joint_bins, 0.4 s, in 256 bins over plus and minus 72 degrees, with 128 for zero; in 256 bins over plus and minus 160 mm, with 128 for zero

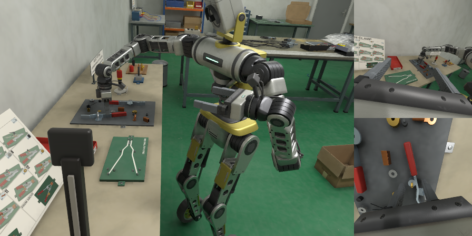R joints 75 67 -93 92 -97 73 -139, 434 -388 38, 0 0 -100, 26 97 0, 44. L joints 4 33 40 129 -63 84 -30, 332 241 346, 41 -91 -7, -91 -41 2, 110. Torso joints 463. Base. Camera 802 756 648, -51 -72 -48, -83 55 6

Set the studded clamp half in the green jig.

125 126 127 125 127 124 127 102 128 128 128 128 128 128 128 255 128 128 128 128
